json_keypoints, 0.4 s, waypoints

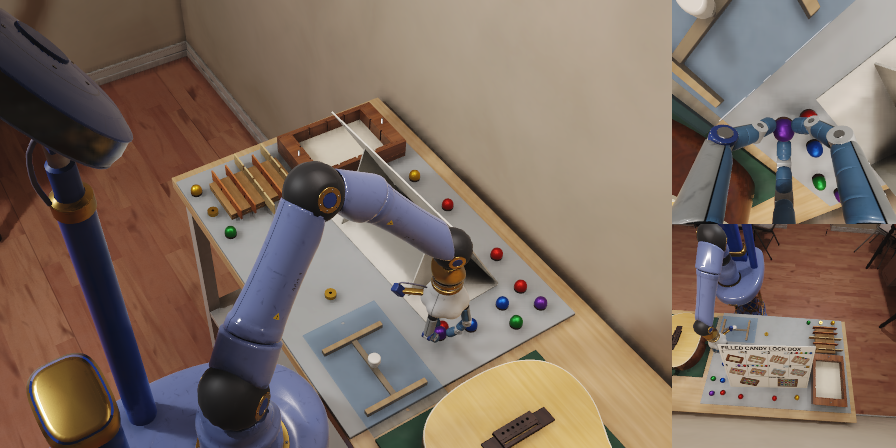R 523 46 64, 2 0 -100, 94 34 2, 21, tips 0 -19 146, 16 9 147, -16 9 147. Base. Camera -175 -678 1441, 36 58 -73, 85 -53 0
{"arm": {"points": [520.9, 45.9, 184.3, 503.9, 39.6, 63.9, 542.2, 53.2, 64.7], "thumb": [0.0, -18.8, 146.3], "index": [15.8, 9.1, 146.5], "middle": [-15.6, 9.0, 146.8]}, "base": [0.0, 0.0, 0.000]}

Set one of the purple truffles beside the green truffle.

{"arm": {"points": [470.8, 131.2, 181.2, 459.9, 127.3, 61.1, 483.7, 135.8, 61.3], "thumb": [0.0, -10.9, 143.4], "index": [6.5, 3.8, 142.1], "middle": [-5.5, 2.7, 141.6]}, "base": [0.1, -0.1, 0.000]}
